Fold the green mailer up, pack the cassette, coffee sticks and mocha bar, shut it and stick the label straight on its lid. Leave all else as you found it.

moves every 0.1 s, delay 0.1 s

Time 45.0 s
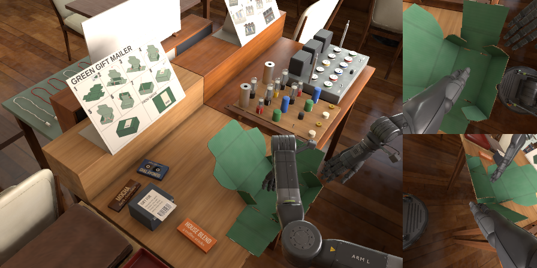C544 R637754457524597504405524482030t556604574i527643597m504654602r483645597l460623586e719702493 L569741424525577441517437424026t555396574i527357597m503353609r483360603l461377585e557698356

R485487450499512486500 L471491462531520505500e488512417
R481491449496515489500 L476498478531517496500e498519432
R479495450494518493500 L484506499529513485500
R476499449492521496500 L490512515527510476500
R475502451492521499500 L494516524526509469500
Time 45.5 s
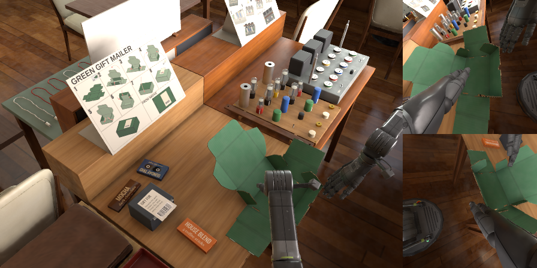C544 R632748434543590493410544501029t556604574i527643597m504653602r483645597l460623586e687706494 L557739412512597481492482402029t555396574i527357597m504347602r483358601l461377585e552704322

R474504455494518502500 L495516526525509466500
R475505462497514504500 L493517526522508468500
R475507464498512506500 L491518525517507472500
R477507469500510507500 L491519523510506477500
R480507474501507507500 L491519520504505483500
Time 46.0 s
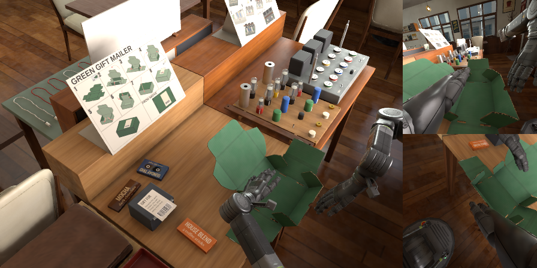C544 R619750412536590474412542522029t556604574i527643597m504653602r483645597l460623586e665713485 L554746425559580512481528406029t555396574i527357597m504347602r483358601l461377585e558722331

R483506479501505507500 L490518518501505488500
R489505485501503505500 L493513512500503493500
hold
L500501500499500500500
R501499500 L501499499
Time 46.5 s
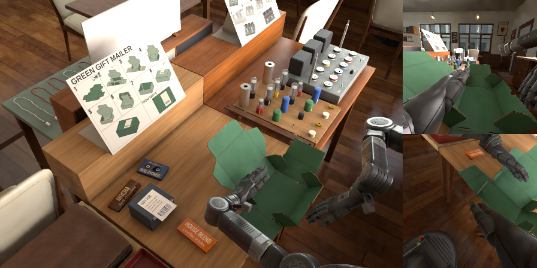C544 R611753403526593473411534530029t556604574i527643597m504653602r483645597l460623586e656717478 L551753432574566511482536408029t555396574i527357597m504347602r483358601l461377585e562721352

hold
hold
Lr500501500
R502499500 L502498499r499497496
R503499500
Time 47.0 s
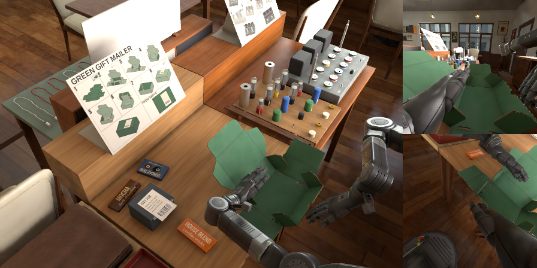C544 R611753403526593473411534530029t556604574i527643597m504653602r483645597l460623586e656717478 L551753432574566511482535408029t555396574i527357597m504347602r483359602l461377585e562721352

hold
L502499499
Lr500497496
hold
R500499500 L501501500
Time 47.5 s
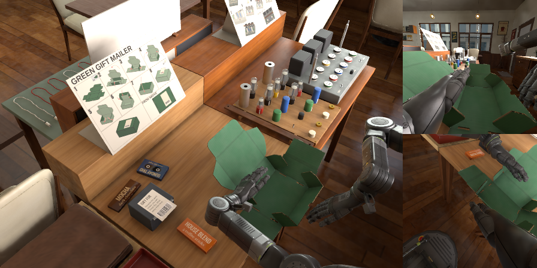C544 R612753403526593473411534530029t556604574i527643597m504653602r483645597l460623586e656717478 L551753431574567511482535408029t555396574i527357597m504347602r482358601l461377585e562721351

R496499501500501500500 L501508500500501500500
R492498502 L502514499500501501500
R490496505500501500500 L505513496502501504500
R491495507 L508510492505501508500
R491494507 L511507490506500510500
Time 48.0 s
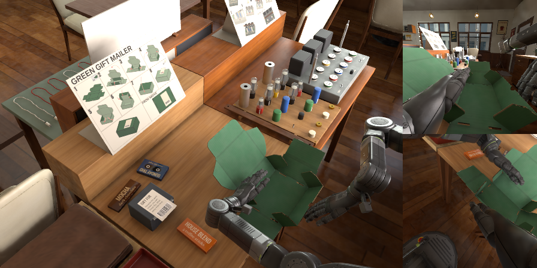C544 R609752404526593473411534531029t556604574i527643597m504653602r483645597l460623586e655716478 L551757431573568510480536409029t555396574i527357597m504347602r483358601l461377585e563723352

R491494507e500493504 L512507490506500510500e497513468
R490494508 L513507490504500508500l499500500
R490494509r499500500 L513506490503500506500
R491495508 L514506490502500504500
R492496507m500499501 L515507489502500504500
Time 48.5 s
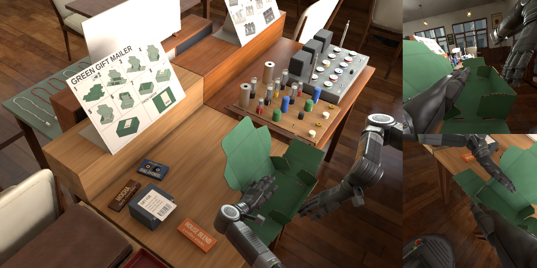C544 R604750408526593473411534531029t556604574i527643597m504653602r483644598l460623586e655713479 L556760427562577517474540412029t555396574i527357597m504347602r483358601l460377585e562728337

R492497507 L514513489503500507500
R492498506m500500501 L511517491505500511500
R495498504m500500501r500501499 L505519495506500513500
R498499502m500501500 L501518498506501512500
Rm500503497r501502498 L497517500505501512500
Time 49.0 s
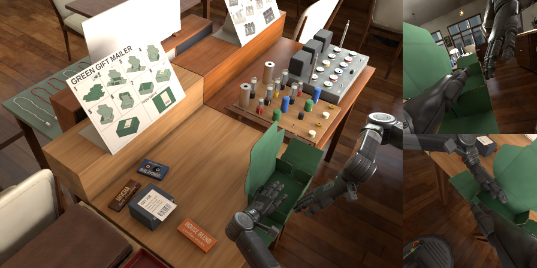C544 R600749411526593473411534531028t556604574i527643597m504651604r482644599l460623586e655712479 L560765423548585523467542416029t555396574i527357597m504347602r483358601l460377585e563733326

Rm500502498 L497516501504501510500
Rm500502497 L498511501502500506500t499500500l501500500
Rm500502498 L501509500500500501500
Rm500500499r500499501 Lt501500500
Rm500500499
